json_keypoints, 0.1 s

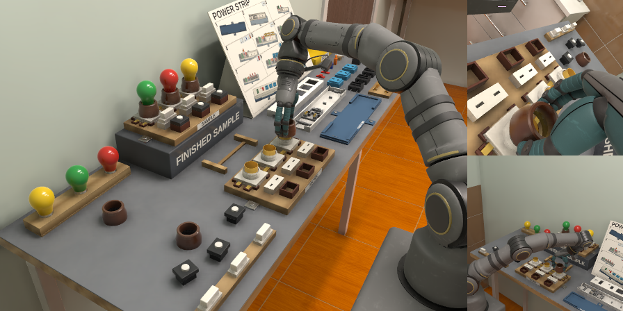R 462 -189 74, -2 0 -100, -16 99 1, 41, tips 13 12 105, 20 65 106, 5 65 105. Base. Camera 92 645 578, 44 -71 -54, -85 -52 0
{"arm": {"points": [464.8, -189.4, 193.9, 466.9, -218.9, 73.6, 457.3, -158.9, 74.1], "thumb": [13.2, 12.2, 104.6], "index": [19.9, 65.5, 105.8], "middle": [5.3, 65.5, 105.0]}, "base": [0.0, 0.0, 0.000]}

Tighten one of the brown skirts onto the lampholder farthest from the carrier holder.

{"arm": {"points": [465.1, -189.6, 183.5, 465.7, -211.7, 63.3, 458.4, -166.2, 63.8], "thumb": [14.6, 29.2, 101.5], "index": [18.9, 55.9, 104.5], "middle": [5.3, 57.1, 103.1]}, "base": [0.1, 0.0, 0.000]}
